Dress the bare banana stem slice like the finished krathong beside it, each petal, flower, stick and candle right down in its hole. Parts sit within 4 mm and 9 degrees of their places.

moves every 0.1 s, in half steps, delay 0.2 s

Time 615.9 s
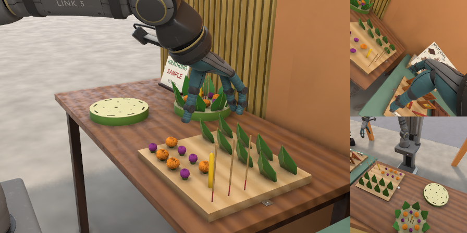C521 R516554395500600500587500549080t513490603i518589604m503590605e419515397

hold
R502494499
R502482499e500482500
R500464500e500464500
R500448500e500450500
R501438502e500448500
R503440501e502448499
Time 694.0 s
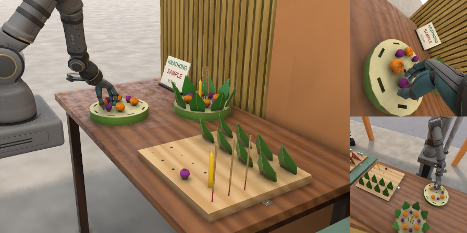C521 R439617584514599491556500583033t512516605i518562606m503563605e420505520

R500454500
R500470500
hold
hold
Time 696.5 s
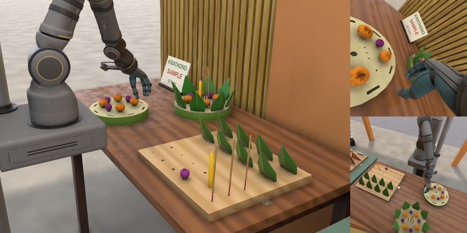C521 R472605578514599491557500582034t512516605i518562606m503563605e441498511

R554490406500530500500
R568498389500546500500
R581506379500560500500
R589510376498568501500
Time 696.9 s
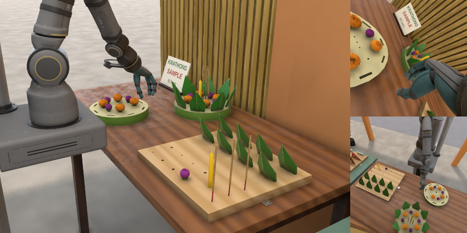C521 R478601566513599489566499575034t512516605i518562606m503563605e433494507

R590512373498570501500
R586512370498572501500
R578512365500574500500
R568512363499576498500
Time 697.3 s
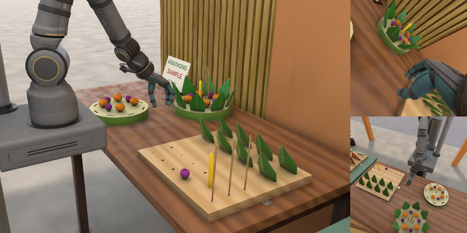C521 R492603544507599485590500544034t512516605i518562606m503563605e433494504

R554512356497576499500
R542512352498574501500
R528510349498574501500
R519510349498574501500
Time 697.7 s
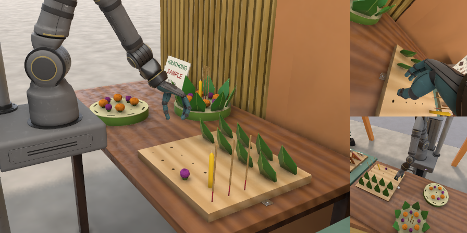C521 R503605520500599483600500500034t512516605i518562606m503563605e437495501

R512510347497574499500e524508470
R507512347498570501500
R510514348500564500500
R511518356500552500500
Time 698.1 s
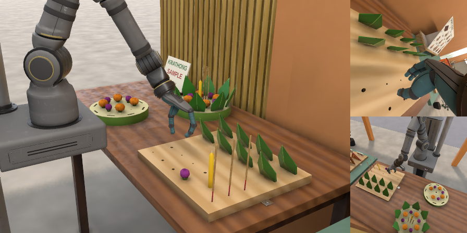C521 R506607497493599484592500461034t512516605i518562606m503563605e441496498

R516526378499536498500
R517536406497522499500
R513546443
R508552473
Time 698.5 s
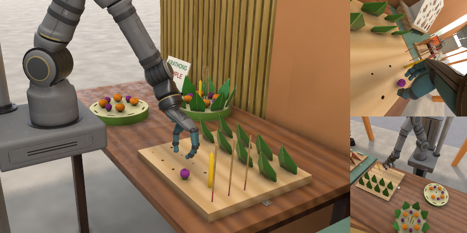C521 R508611469488599488573501432034t512516605i518562606m503563605e447499491

R503546492500500500500
R502534499
R501520502
hold
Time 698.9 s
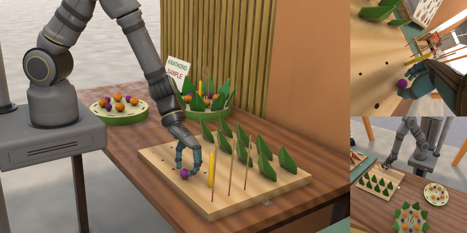C521 R509619464488598488571500430034t512516605i518562606m503563605e455504488

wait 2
R500498500
hold
Rt500508500i500493500m501495500
hold
Rt500508500i500493500m500495500
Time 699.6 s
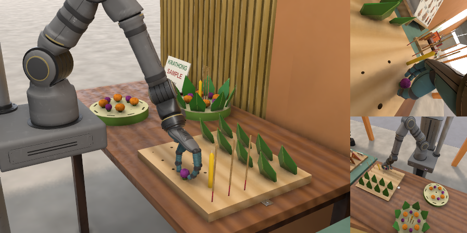C521 R509621464488599488571500430034t512516605i518562606m503563605e457505488

Rt500506500i500493500m500495500
Rt500501500m500495500
Rt500501499i500498499m500494500
Rt501506498i500495498m500499499
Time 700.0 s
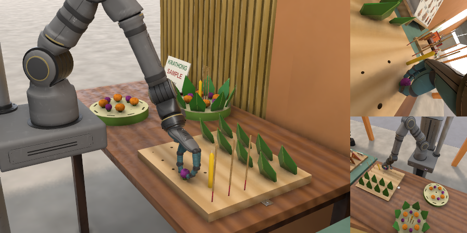C521 R509621464488599488571500430021t512523605i518556606m503558605e457505488

Rt501511497i499495498
R500490500t501509498
R500470500
R499450507i500495499m500498500
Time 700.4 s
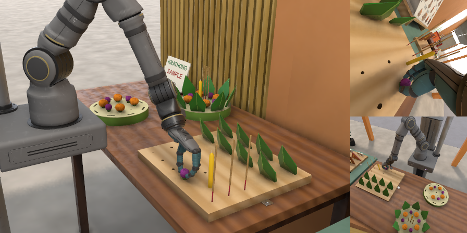C521 R509621464488599488571500430018t513524605i518553605m503555605e457505488

R496436517
R490440543500496500500
R480452576500492500500
R475470610500484500500m500499499
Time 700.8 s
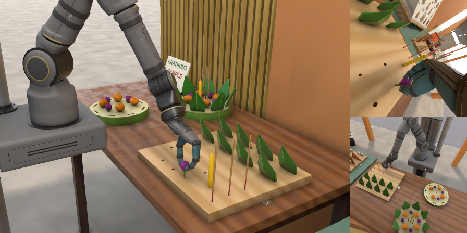C521 R509614465488599488571500430017t513525604i518553606m503555605e451501489

R474482635498476501500
R478490648499468503500
R480494654501462502500
R481494656503460501500
